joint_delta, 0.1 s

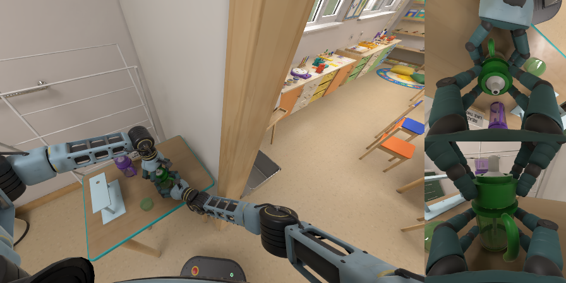R joints 38 -11 -98 41 -120 -25 -101, 439 262 48, 45 88 -14, 89 -45 0, 54, tips 18 -36 131, 19 35 131, -19 35 131, -19 -36 131. L joints 72 61 -92 107 -105 75 -150, 441 268 112, 1 0 -100, -95 30 -1, 40, tips 19 28 130, 19 -28 130, -19 -28 131, -19 28 130. Torso joints 841. Base. Camera 133 9 680, 67 5 -74, 8 -100 0

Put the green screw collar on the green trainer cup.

R501500499500499499501485t500520496i500468490m500468490r500533490 L502499497497504497373487t500498500i500505499m501505499r501495499 B500500500
